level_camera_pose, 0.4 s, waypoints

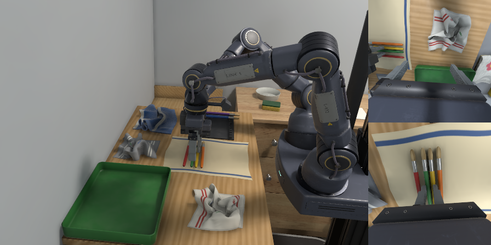R 58 679 1106, 1 100 0, 99 -1 -13, 17. L 43 533 882, 0 100 0, -12 0 -99, 110. Base. Camera 706, 1 46 89, 100 -2 0
R514670527501600500599499487017 L511633470500600500488500401110 B500500500

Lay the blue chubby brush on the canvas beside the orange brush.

R515662528500600500599500483027
